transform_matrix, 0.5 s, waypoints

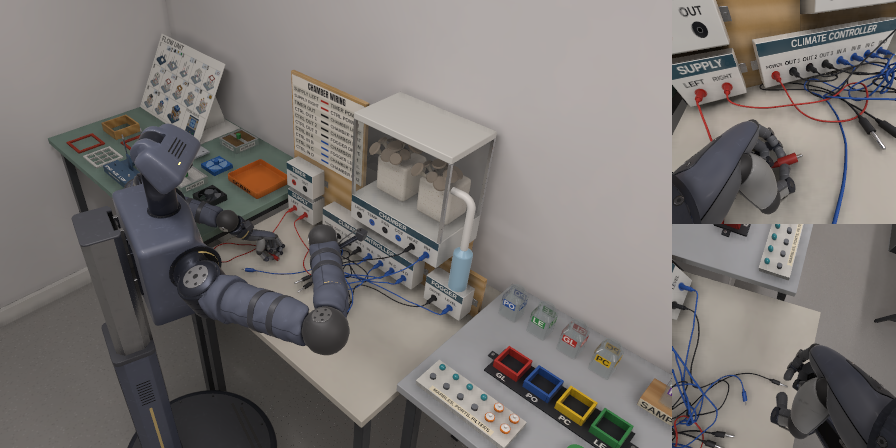R 414 -201 1030, 18 60 -78, 0 -79 -61, 9, tips 18 30 106, 18 64 108, 7 43 74, -10 40 66, -22 39 60. L 421 233 796, 12 -48 -87, -97 -23 0, 0, tips 18 -36 105, 19 -58 107, 7 -44 66, -10 -40 59, -21 -40 53. Base. Camera -143 -1209 2133, 39 69 -61, 88 -48 1
right matrix: 0.984 0.000 0.177 0.414 -0.108 -0.791 0.603 -0.201 0.140 -0.612 -0.778 1.030; gripper: 0.009; thumb: 0.018 0.030 0.106; index: 0.018 0.064 0.108; middle: 0.007 0.043 0.074; ring: -0.010 0.040 0.066; little: -0.022 0.039 0.060
left matrix: 0.202 -0.972 0.119 0.421 -0.843 -0.234 -0.485 0.233 0.499 -0.002 -0.866 0.796; gripper: 0.000; thumb: 0.018 -0.036 0.105; index: 0.019 -0.058 0.107; middle: 0.007 -0.044 0.066; ring: -0.010 -0.040 0.059; little: -0.021 -0.040 0.053
base: 0.000 0.000 0.000

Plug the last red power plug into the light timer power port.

right thumb: 0.017 0.030 0.106; index: 0.017 0.064 0.108; little: -0.021 0.039 0.059
left matrix: 0.431 -0.901 0.043 0.422 -0.761 -0.388 -0.520 0.244 0.485 0.192 -0.853 0.852; thumb: 0.020 -0.050 0.097; index: 0.022 -0.042 0.098; middle: 0.007 -0.045 0.062; ring: -0.010 -0.042 0.055; little: -0.022 -0.042 0.050
